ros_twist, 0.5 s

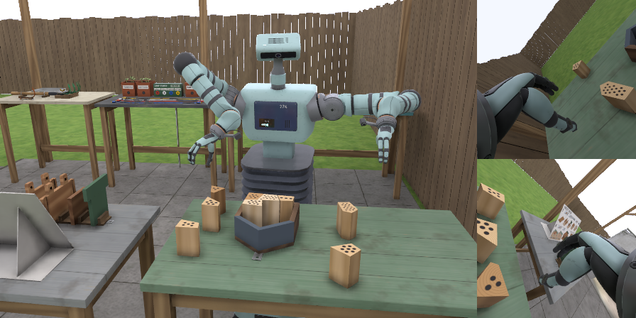R 480 -216 1017, 18 -18 -97, 69 -68 25, 51, tips 13 7 105, 18 71 106, 3 71 105. L 491 416 1072, 26 0 -97, -97 2 -26, 68, tips 13 1 105, 18 -79 106, 3 -79 105. Base. Camera 1863 283 1491, -92 -24 -30, -24 97 -2

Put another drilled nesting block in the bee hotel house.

right_twist: {linear: {x: 0.001, y: 0.000, z: 0.000}, angular: {x: 0.00, y: 0.00, z: 0.00}}
right_gripper: {position: 0.051}
right_thumb: {thumb_x: 0.000, thumb_y: 0.000, thumb_z: 0.000}
right_index: {index_x: 0.000, index_y: 0.000, index_z: 0.000}
right_middle: {middle_x: 0.000, middle_y: 0.000, middle_z: 0.000}
left_twist: {linear: {x: 0.001, y: 0.000, z: 0.000}, angular: {x: 0.00, y: 0.00, z: 0.00}}
left_gripper: {position: 0.068}
left_thumb: {thumb_x: 0.000, thumb_y: 0.000, thumb_z: 0.000}
left_index: {index_x: 0.000, index_y: 0.000, index_z: 0.000}
left_middle: {middle_x: 0.000, middle_y: 0.000, middle_z: 0.000}
cmd_vel: {linear: {x: 0.048, y: 0.109}, angular: {z: -0.591}}
